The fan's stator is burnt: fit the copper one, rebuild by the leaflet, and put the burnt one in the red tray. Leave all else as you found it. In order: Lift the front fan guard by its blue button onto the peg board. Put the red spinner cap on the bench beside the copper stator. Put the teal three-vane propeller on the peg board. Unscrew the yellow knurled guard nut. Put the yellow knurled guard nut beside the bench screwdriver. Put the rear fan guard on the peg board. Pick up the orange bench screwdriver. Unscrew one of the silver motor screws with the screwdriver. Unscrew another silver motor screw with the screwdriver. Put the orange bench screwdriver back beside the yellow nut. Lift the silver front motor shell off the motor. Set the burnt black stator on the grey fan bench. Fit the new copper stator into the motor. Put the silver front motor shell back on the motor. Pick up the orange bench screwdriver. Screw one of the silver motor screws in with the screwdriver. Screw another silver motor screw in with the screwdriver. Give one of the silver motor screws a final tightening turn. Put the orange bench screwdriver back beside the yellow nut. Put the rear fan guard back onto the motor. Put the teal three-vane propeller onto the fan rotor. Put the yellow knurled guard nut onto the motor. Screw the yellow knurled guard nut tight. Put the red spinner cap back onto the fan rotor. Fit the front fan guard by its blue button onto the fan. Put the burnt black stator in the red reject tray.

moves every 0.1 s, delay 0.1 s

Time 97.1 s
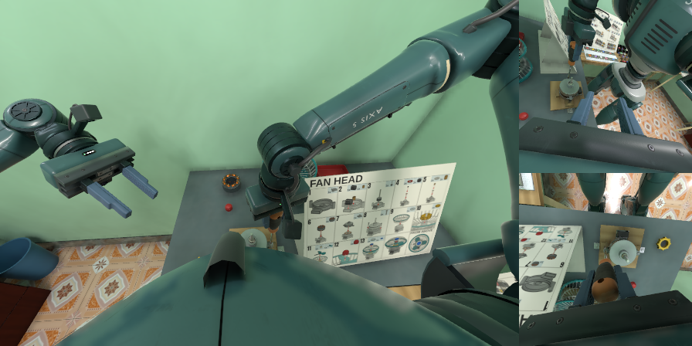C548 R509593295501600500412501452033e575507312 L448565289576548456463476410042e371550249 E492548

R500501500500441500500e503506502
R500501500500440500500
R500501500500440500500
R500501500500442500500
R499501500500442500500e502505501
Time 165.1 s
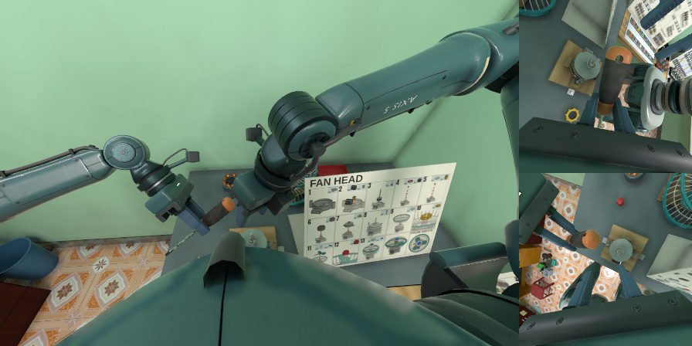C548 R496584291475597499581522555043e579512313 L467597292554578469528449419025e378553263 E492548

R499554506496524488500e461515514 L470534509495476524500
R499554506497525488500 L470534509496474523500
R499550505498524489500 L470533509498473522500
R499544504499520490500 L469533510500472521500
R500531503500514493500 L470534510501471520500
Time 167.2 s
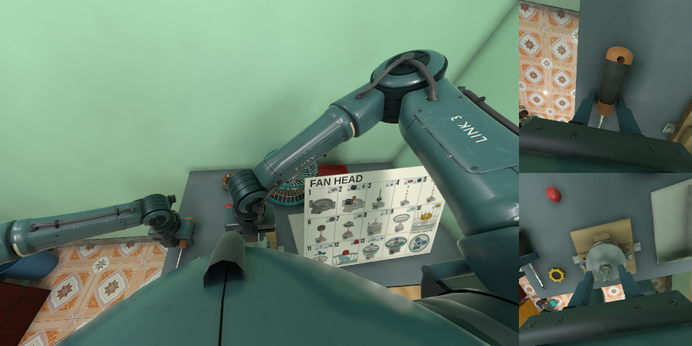C548 R495616294500600500600500508043e557526319 L437646301500600500600500501042e380562262 E492548

R500505500 L500495500
R501513500 L500487500
R501517500 L500480500
R500516499 L500476500
R500511500 L500479500
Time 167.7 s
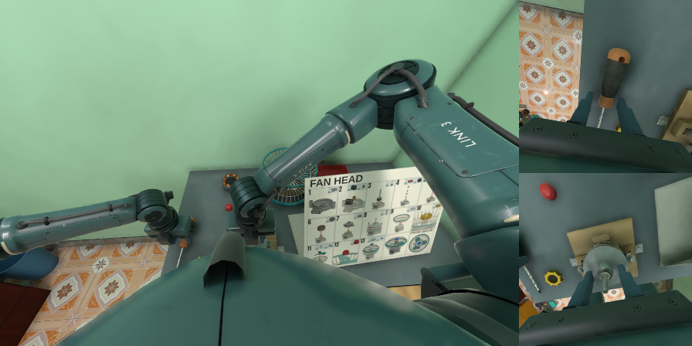C548 R495622294500600500600500508043e556529319 L437639301500600500600500501042e379560261 E492548

R500505500 L500490499
hold
hold
hold
R500500500500500500460
R500500500500500500460
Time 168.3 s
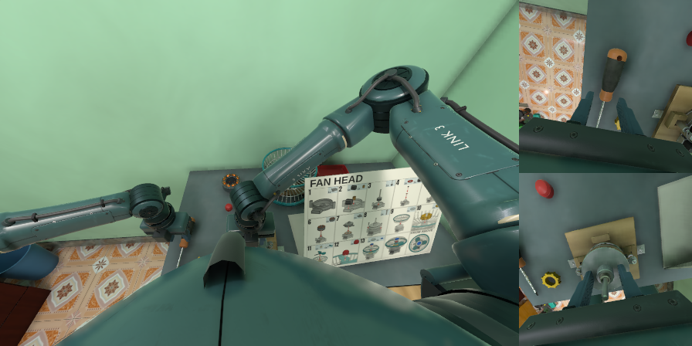C548 R495624294500600500600500508043e556531320 L437635301500600500600500501042e378557261 E492548

R500500500500500500460
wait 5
R500499500
hold
R500497500
R500496500
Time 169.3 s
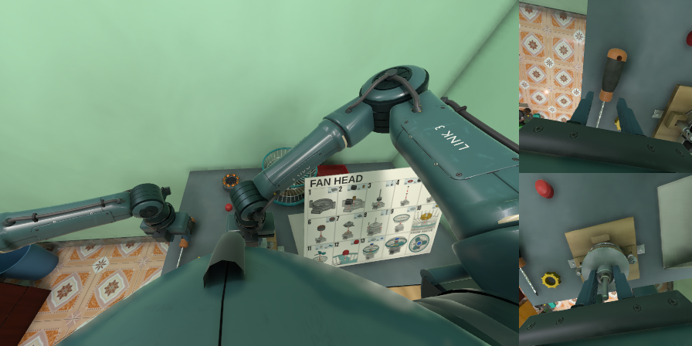C548 R495624294500600500600500508027e556531320 L437635301500600500600500501042e378557261 E492548

R500496500
R500496500
R500495500
R500494500
R500493500
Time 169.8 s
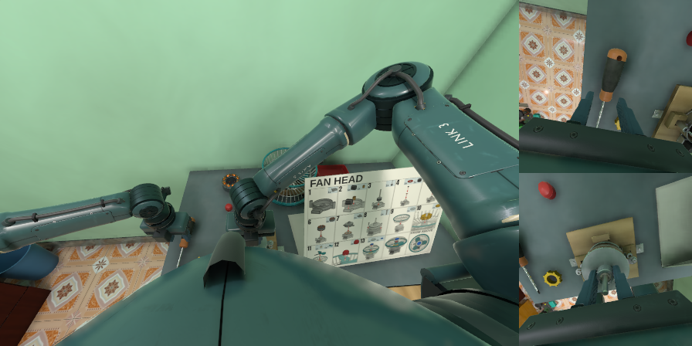C548 R495621294500600500600500508027e556530319 L437635301500600500600500501042e378557261 E492548

R500493500
R500494500
R500494500
R500494500
R500494500
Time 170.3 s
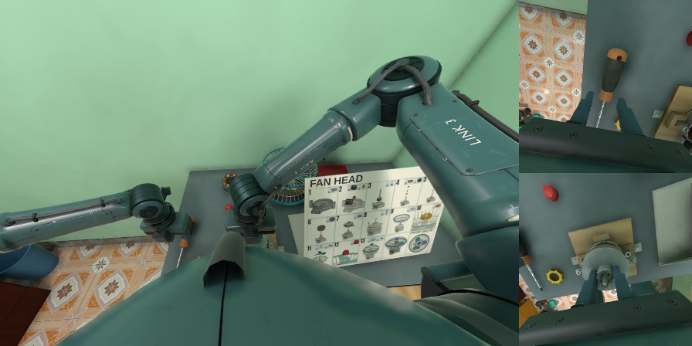C548 R495618294500600500600500508027e557528319 L437635301500600500600500501042e378557261 E492548

R500494500
R500495500e498493499
Re497495499
hold
hold
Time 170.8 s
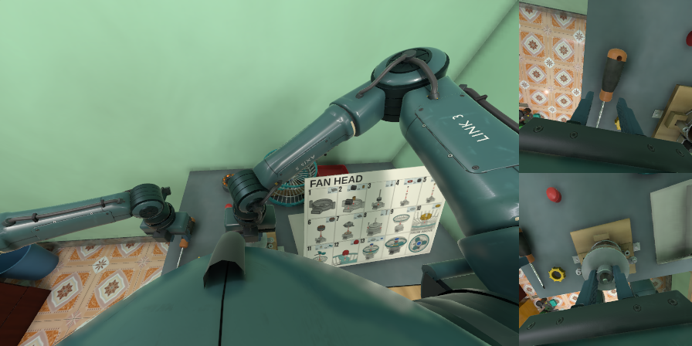C548 R495616294500600500600500508027e557526319 L437635301500600500600500501042e378558261 E492548

hold
hold
R500484500 L500484501503517500540
R500467500 L500469502505535500540
R500455500 L501462501506543500540
R500451501 L503462500506545501540
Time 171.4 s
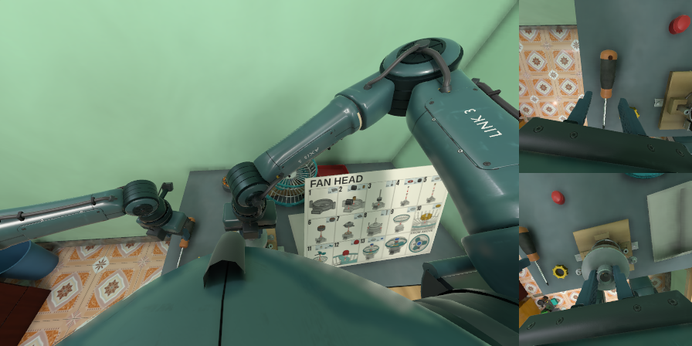C548 R495609294500600500600500508027e559521318 L437628301501600504597500475052e377554259 E492548

R504451507 L511465500506546502533e497481502
R510457515 L521471498506546503500e503485511
R519476528 L530482497507546504500e510494519
R526497539500501500500 L536493496507545505500e515500526
R530508544 L539498496508546506500e519501530
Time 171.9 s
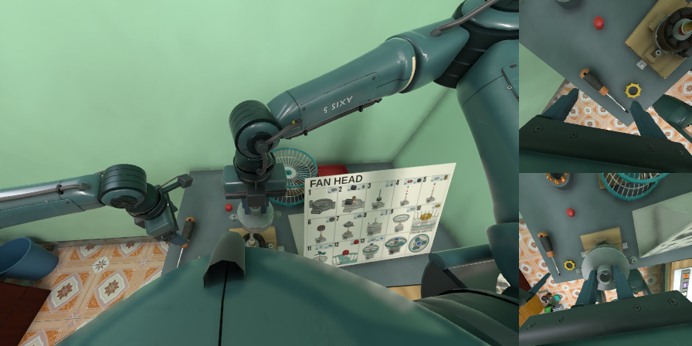C548 R500586301500600500600500508027e571510314 L446612301504599514543511410094e376546263 E492548

R530511544 L540499496508546506500e524500532
R530512543501500499500 L540499495509545507500
R529511542 L539500495509544508500
R526509539 L539500495509544509500
R523508533 L539499495509544510500
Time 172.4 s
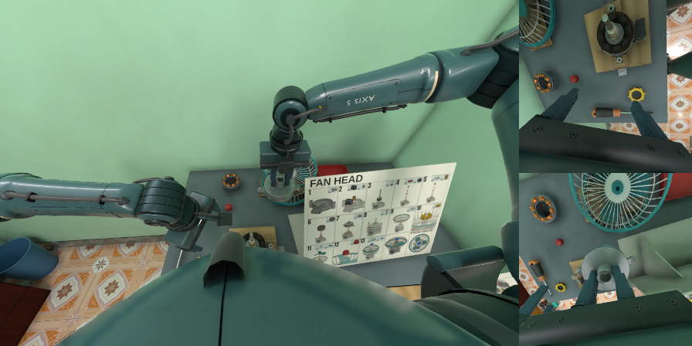C548 R515592325500600500600500507027e587517311 L468611299508597524458525413094e390546280 E492548

R513505518 L539499495510543511500
R504501505 L538502495510543512500e545489528
L536509495510543513500e546488525
L532517496511543514500
L521525498511541514500
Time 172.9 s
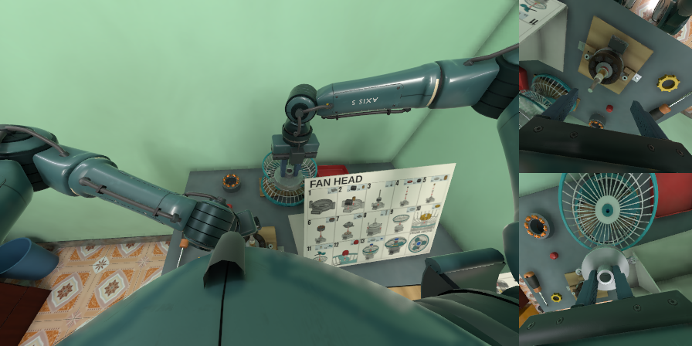C548 R522595334500600500600500507027e590520310 L489613296511593534404518480094e413542296 E492548

R499499500 L510528500509536512500
L503519500505522507500
L500506500502507502500
hold
hold
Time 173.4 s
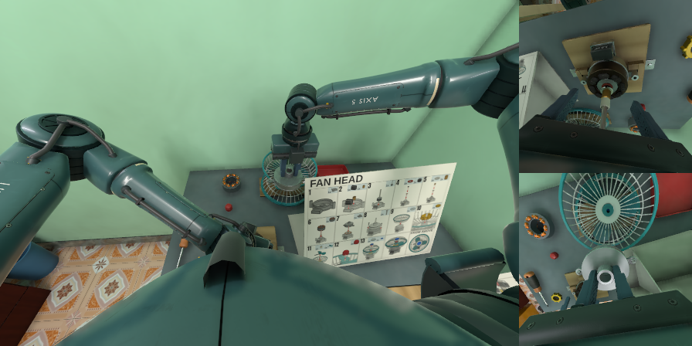C548 R522594334500600500600500507027e590520310 L495623296513590540405500532094e425541300 E492548

hold
L500511499500498500500
L500522499
L500524500
L500518500
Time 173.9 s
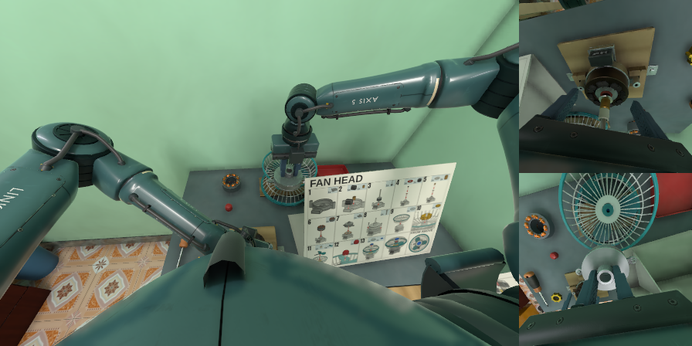C548 R522594334500600500600500507027e590520310 L495629296513591541405500530094e426545300 E492548

L500510500
hold
hold
hold
L500500500500500500460
L500500500500500500460
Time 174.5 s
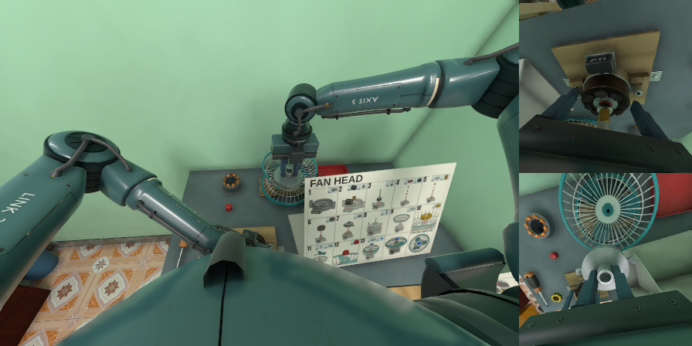C548 R522594334500600500600500507027e590520310 L495633296513591541405500530094e427549300 E492548

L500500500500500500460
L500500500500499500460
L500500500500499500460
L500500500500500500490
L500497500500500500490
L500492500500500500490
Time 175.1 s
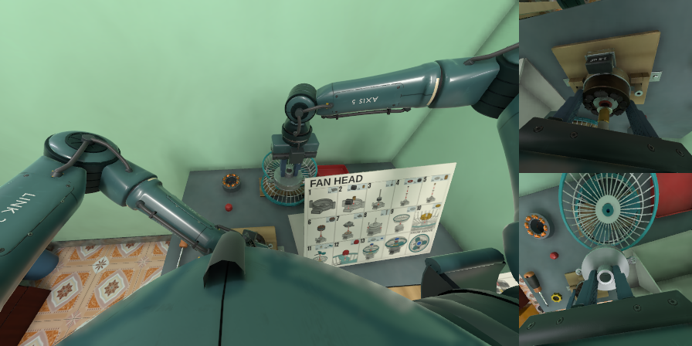C548 R522594334500600500600500507027e590520310 L495633296513591541405500530074e427549300 E492548

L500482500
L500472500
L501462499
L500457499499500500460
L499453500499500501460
